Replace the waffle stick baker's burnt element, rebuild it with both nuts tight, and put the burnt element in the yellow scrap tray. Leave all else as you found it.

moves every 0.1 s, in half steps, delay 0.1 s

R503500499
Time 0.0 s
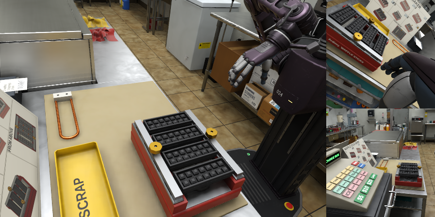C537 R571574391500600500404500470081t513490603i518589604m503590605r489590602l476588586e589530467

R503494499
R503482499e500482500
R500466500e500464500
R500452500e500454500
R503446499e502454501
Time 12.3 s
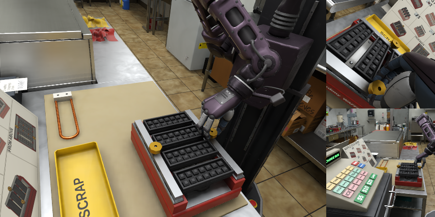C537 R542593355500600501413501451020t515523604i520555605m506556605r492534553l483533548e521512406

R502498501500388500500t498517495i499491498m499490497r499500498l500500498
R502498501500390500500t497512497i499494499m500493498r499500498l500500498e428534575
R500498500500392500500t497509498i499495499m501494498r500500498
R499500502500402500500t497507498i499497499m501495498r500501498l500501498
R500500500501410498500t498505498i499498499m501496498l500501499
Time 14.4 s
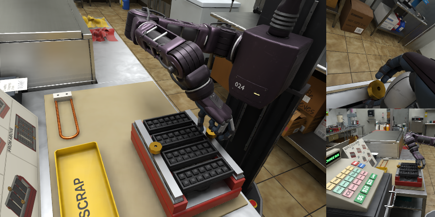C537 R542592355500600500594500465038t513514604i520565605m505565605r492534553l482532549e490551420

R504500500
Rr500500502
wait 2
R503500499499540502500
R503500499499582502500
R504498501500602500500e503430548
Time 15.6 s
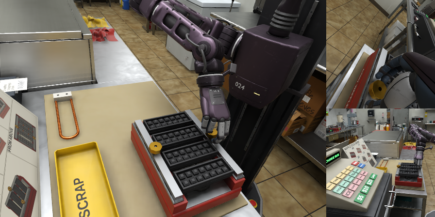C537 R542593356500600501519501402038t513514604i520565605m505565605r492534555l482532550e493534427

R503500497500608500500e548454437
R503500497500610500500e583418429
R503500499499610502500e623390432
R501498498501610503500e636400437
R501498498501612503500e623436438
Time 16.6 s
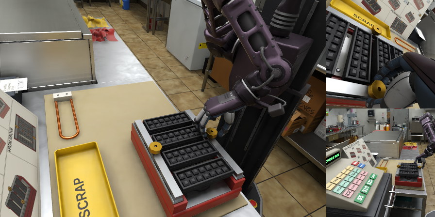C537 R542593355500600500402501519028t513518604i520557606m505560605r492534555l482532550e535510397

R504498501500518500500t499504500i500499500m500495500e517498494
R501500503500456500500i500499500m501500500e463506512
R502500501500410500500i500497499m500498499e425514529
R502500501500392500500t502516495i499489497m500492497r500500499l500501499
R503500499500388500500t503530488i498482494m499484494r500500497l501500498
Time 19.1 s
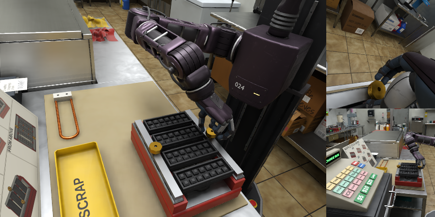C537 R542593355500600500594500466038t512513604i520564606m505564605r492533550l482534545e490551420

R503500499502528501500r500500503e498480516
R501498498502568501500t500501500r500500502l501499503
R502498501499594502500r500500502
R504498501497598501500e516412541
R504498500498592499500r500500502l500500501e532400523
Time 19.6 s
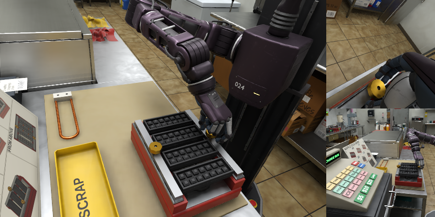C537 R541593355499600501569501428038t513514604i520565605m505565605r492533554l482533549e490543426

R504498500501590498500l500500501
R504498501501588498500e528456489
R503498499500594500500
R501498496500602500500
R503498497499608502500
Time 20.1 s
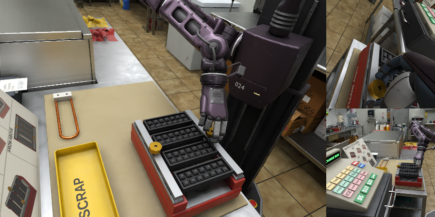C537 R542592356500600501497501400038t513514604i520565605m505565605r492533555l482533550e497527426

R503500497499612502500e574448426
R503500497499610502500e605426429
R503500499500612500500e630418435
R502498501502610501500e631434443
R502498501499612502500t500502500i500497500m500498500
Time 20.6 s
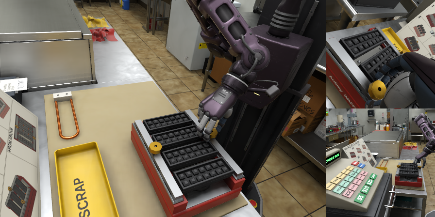C537 R542592355501600500412501453038t513514604i520565605m505565605r492533555l482533550e524509406

R501498498499612502500t500505500i500495500m500490500e558510443
R501500498502608501500i500495500m500493500e552516449
R502502501503588499500t500504500i500494500e556504466
R504500501500558500500t500503500i500494500m500497500e548494480
R504500501500500500500t500503500m501500500e500500500
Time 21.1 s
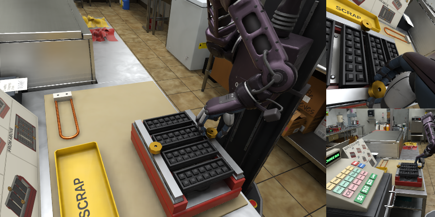C537 R542592355501600500404501528027t513519604i520559606m505559605r492533555l482533550e536510397

R502500501500438500500t500503500i500499500e448510518
R502500501500398500500i499496499m500497499e418514535
R502498501500388500500t502520494i498488496m499489496r500501498l500501499
R502498501500388500500t503535484i497480493m499482492r500500497l501500498
R502500501500388500500t503539480i498480492m499481491
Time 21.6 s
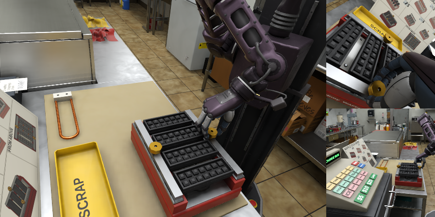C537 R542592355500600501409501459021t514522604i519555605m505556605r492534554l482533549e523511405

R502498501500386500500t502536483m499482493r500500498l501500498e419516570
R501498503500388500500t501532486i498483494m500484494r500500498l500500498
R499500502500390500500t500527489i497486496m501487495r500500498e424532576
R499500502501388498500t499520493i497490497m501490496r500500498l500500498
R499500502498396499500t498515495i498493498m500493497r500500498
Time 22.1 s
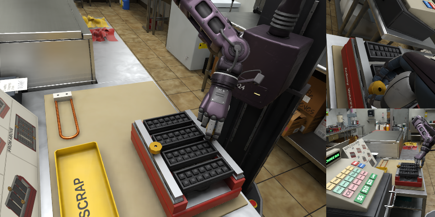C537 R542592355500600501473501404020t514523604i521554605m505556605r492533551l482533546e508516419

R500500500498406499500t498510497i498495498m500494498r500500498l500501498
R501500498498414499500t497507498i499496499m500496499r500500498e458550526
R499500497500416500500t498505499i499497499m500496499r500501499e444592513
R499500497500414500500t498507498l500501499e438626500
R498500499501410498500t499513497i499495499m500495498e456626481
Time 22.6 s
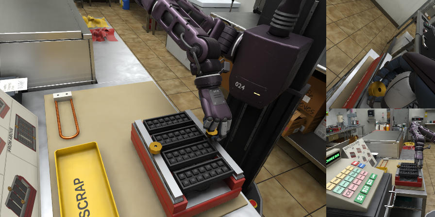C537 R542592355499600501556501417022t513521604i520555605m505556605r492534549l482534544e492536428

R498500499501400498500t499517495i499492498m500493497r500501499
R499500497501406498500t499509498i499495499m500496499
R501500496499434497500t500499500i500499500m500499500r500499500
R501500496500466500500t500497500i500502500m500502500r500499501
Rt499495500i500504500m500504500
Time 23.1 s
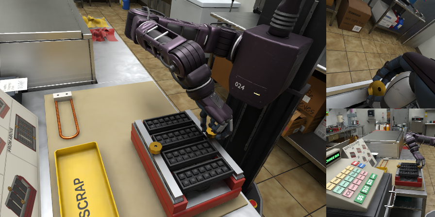C537 R542592356500600500593500464023t515520604i521556606m505557605r492534548l482535544e490551421

R501500498500496500500t498492500i499509500m500508500r500500501l500500501
Rt498493500i499509499r500500503
Rt499497500i499505500m500504500l500498505
R504498500500506500500r500499503
R504498500500540500500r500500502l500500503
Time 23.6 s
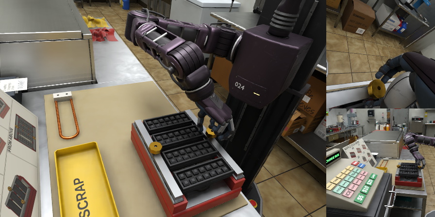C537 R541592355500600500594500466039t513513604i520565605m505565605r492534551l482533547e490552420

R504498501502578501500r500500502l500500501e495450545
R503498503500596500500l501500501
R504498501498596499500r500500502l501499502e518410537
R504498500498594499500
R504498500500594500500l500500501e528436500
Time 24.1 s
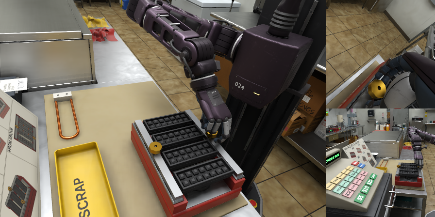C537 R541592355500600500553500415039t513514604i520565606m505565605r492533554l482533550e491540428

R504498500500596500500
R503498497500602500500
R503498497500608500500
R503500497500612500500e567442427
R503500497499612502500e601416428
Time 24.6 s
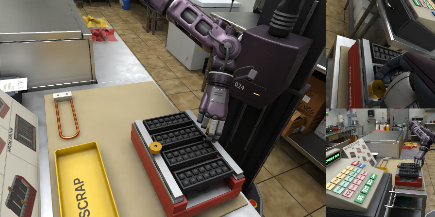C537 R542592355501600501460501408039t513514604i520565606m505565605r492533555l482533550e502524418

R503500499499612502500e629406432
R503498499501612503500e637420439
R500498500502614501500e625448443
R501498498500614500500t500505500i500494500m500495500e574496441
R501500498500612500500e553514446
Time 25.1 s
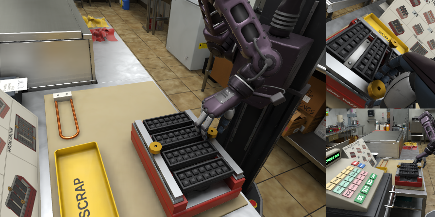C537 R542592355501600499402500482037t513514604i520564606m505564605r492533555l482533550e530509402

R502502501502604501500i500494500m500495500e562506455
R502500501502578501500t500504500i500495500m500495500e562496473
Rt500504500m500495500
R502500501500472500500i500498500e477502508
R502500501500418500500t499500500i500497499m500499499e433510523
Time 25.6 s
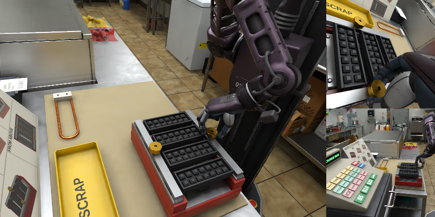C537 R542592355500600500406500533025t513520605i520558606m505558606r492533555l482533550e539509396

R502500501500392500500t501518495i499488497m500491496r500501499l500500499e445490543
R503500499500388500500t503532487i498480493m500484493r500500498l500500498e463476557
R504498500500386500500t504536483i497480492m499483492r500500497l501500498
R504498500501386498500t505534485m499484493l501500498e406518565
R504498500501386498500t505529488i496482494m499485494r500500498l501500498e382546566
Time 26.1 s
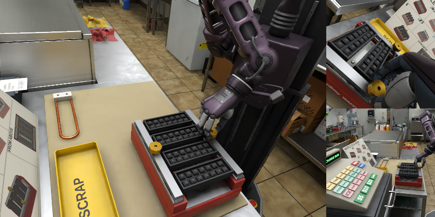C537 R542592355500600501423501436020t511523604i520556605m504556605r492534552l483533548e522509410

R502498501498388499500t505524491i498484495m501488495r500500498l500500498
R502498501498388499500t504520493i499487496m501490496r499500498l500500498
R504498501500390500500t502515496i499489497m501493498r499500498l500500498e438536566
R504500501500400500500t501511497i499491498m500495499r500500498
R504500501500412500500t501508498i499493498m500496499r500501498l500501498
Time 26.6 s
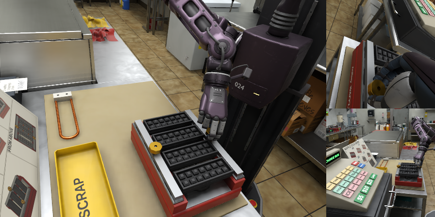C537 R542592355500600501507501400022t512522604i520556606m505556605r492533550l482533545e502520426

R504498500500418500500t501505499i499494499m500497499e459556518
R504498500500418500500t502504499e441600507
R502500501501416498500t502508499r500501500l500501500e440626494
R501500503500408500500
R503500503500398500500t501509498i499494498
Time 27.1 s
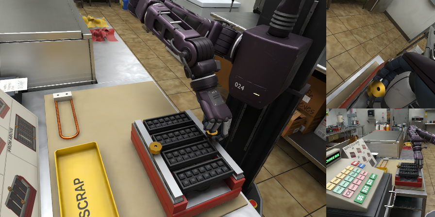C537 R542592355500600501571501430023t513521605i520557606m505556605r492535548l482534544e490542426

R504500501500410500500t500504499i500496499m500498499
R504500501500442500500t500499500i500499500m500499500l500499500
R504498501499470502500t500497500i500502500m500502500r500499500
Rt500495500i500504500m500504500
R502500501500498500500t500492500i499510499m500509500r500500502l500500501
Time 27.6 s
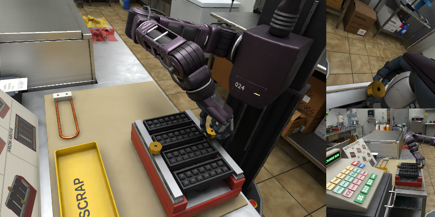C537 R542592355500600500595500470026t513518605i520558606m505557605r492534548l482534544e490550419

Rt500495500i500508500r500499502l501499502
Rt500498500i500504500r500500505l501499504
R503500499499510502500m501501500
R501500498499548502500l500500503e494472532
R500500500499586502500r500500502l500500502
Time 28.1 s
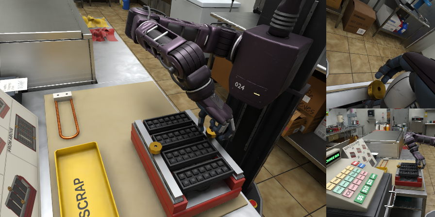C537 R542592355499600500594501465039t513514605i520565606m505565605r492534553l482533548e490550420

R502498501500600500500e507424550
R506498500498598499500r500500502l500500501e522406537
R505498498498592499500
R504498500500588500500e532432501
R502498501500588500500e524464483
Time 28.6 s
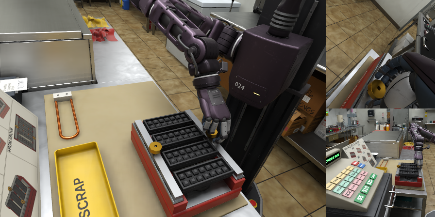C537 R542592355499600501531501405039t513514605i520565606m506565605r492534556l482533550e495529428

R503498499500600500500
R503498497498608499500
R503500497498612499500e560460429
R503498497499612502500e591434426
R503500499501614503500e622416427
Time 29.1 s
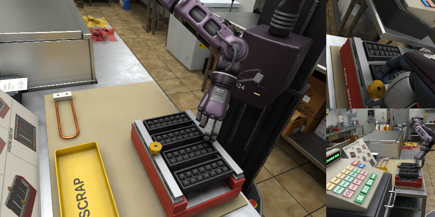C537 R542592355501600500444501417039t513514605i520565606m506565605r492534556l482533550e507519414

R503498499501614503500e640420436
R503500499500616500500e623450442
R501498498500616500500t500505500i500493500m500495500e572498440
R500500500502614501500e556514444
R502502501502604501500t500505500i500492499m500494500e566504457
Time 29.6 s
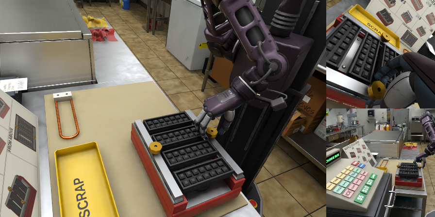C537 R541592355501600500400501501031t513517605i520560606m506561605r492534556l482533550e532510399

R504500500500578500500t500505500i500495499m500494500e564494473
R504498500500538500500t500505500
R501500503502474501500t500502500i500499500m500499500e478502507
R501500503502418501500t501512497i499493498m499493497r500500499l500500499e430510525
R502500501498392499500t502525491i498486496m499487494r500500497l500500498e436496544
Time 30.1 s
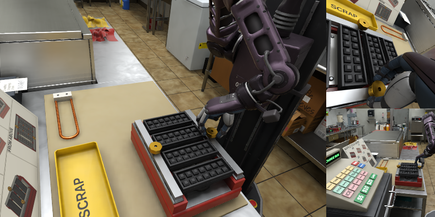C537 R542592355500600501401500511024t513521605i520557605m506558606r492534556l482533550e534510398

R502500501498386499500t503532486i497483494m499484493l501500498e461476558
R502498501500386500500t501529488i498487496m500487495l501501498
R501498503502386501500i498486495m500487495r500500498l501501498e413512565
R499498502500384500500t500525490i498486496m500487495r500500498
R499498502500384500500t499521492i498489496m500489496r500500498l500500498
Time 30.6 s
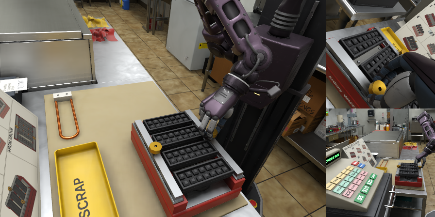C537 R542592355500600501428501430020t515523604i521554605m505556605r492534552l483534547e522509409

R499498502500386500500t498517495i498491498m500492498r500500498l500500498
R500500500500386500500t497512496i499494498m500494498r500500498e432536570
R499500502501398498500t496509498i499495499m500496499r499500498l500500498
R500500500501412498500t496506498i499496499m500496499r499501498
R501498498498420499500l500501499e449562521
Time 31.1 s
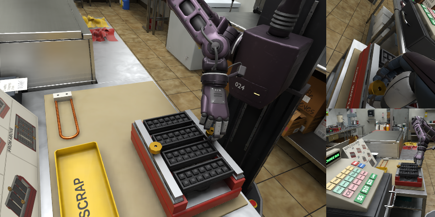C537 R542592355499600502520502402022t513522604i520555605m506557605r492534549l482534544e502519427

R499498497498418499500t498508498i499495499e429610511
R498500499499414497500t499512497i499495498m500494498r500501499e430638499
R496500499501408498500t499516496i499493498m499493498e452630479
R498500499500398500500r500501499l500501499
R499500497498408499500t499507498i499496499m500496499
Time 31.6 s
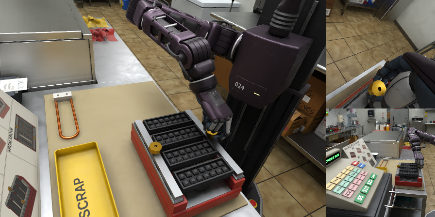C537 R542592356499600500582501443021t513523604i520555605m505557606r491535548l482535543e490546424

R501500498499436497500t500499500i500499500m501499500r500499500l500499500
R501500498501468498500t499497500i500502500m501502500r500499501l500499501
R501500498500488500500t499495500i500504500m500504500
Rt499492500i500509500m500508499r500500502l500500501
Ri499509499r500500503l500500501
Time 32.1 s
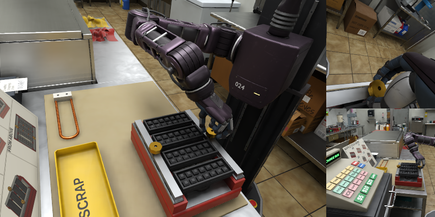C537 R541592355500600499595500470031t513517604i520560605m506561606r492535549l482534544e490552419

Rt500496500i499505500m500504500l501499505
R503498499502508501500l501499504
R504498500502544501500m499499500r500498503l500500503e496472526
R504498500502582501500l500500501
R506496500500600500500t500501500r500499503l500500501e505426549
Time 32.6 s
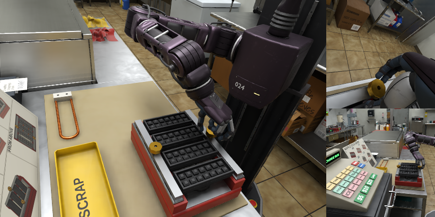C537 R541592355499600501583501445039t513513604i519565605m505565605r492533553l482534548e490547424

R504496500498598499500l501499502e520408536
R504498500498594499500l500500501
R504500501500590500500r500501501l500500501
R504500501500592500500e530452484
R503498499500600500500
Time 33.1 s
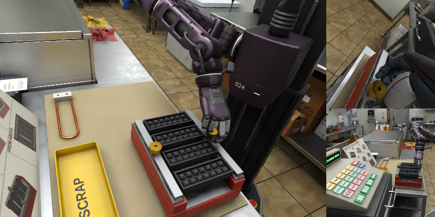C537 R542592356500600501516501401038t513514604i519565605m505565605r492533555l482533550e496527427

R504498495498608499500
R503498497500614500500e562458428
R503498497499612502500e595430427
R503498499501612503500e619420430
R503498499501614503500e634426436
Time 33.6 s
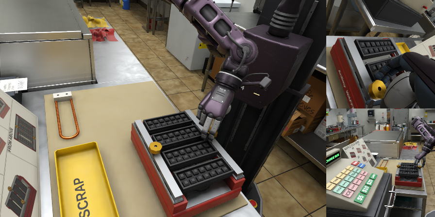C537 R542592355501600500430501429038t513514604i519565605m505565605r492534555l482533550e514514411

R501500498500616500500e624452441
R501500498500616500500t499505500i500495500m500495500e577496440
R500500500502614501500e556514444
R502502501502606501500i500495500m500495500e565506454
R504500500500578500500t500504500i500494500m500495500e564494473
